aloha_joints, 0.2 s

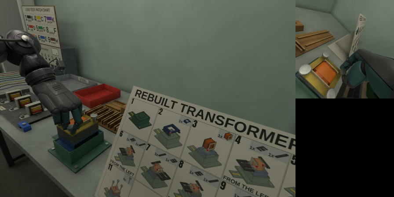R joints 4 87 101 -37 -80 82, 660 -148 133, 0 0 -100, 15 -99 0, 10, tips 6 35 121, 24 58 122, 8 62 123, -8 28 67, -17 31 57. Torso joints 709. Base. Camera 463 -506 402, 79 45 -42, 53 -84 8
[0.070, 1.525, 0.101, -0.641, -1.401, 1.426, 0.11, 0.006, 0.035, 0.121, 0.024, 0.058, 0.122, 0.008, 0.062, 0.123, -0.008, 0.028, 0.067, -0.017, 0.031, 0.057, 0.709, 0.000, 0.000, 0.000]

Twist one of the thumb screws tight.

[0.062, 1.526, 0.133, -0.639, -1.570, 1.636, 0.00, 0.024, 0.061, 0.109, 0.021, 0.049, 0.119, 0.006, 0.045, 0.115, -0.008, 0.028, 0.064, -0.016, 0.031, 0.058, 0.709, 0.000, 0.000, 0.000]
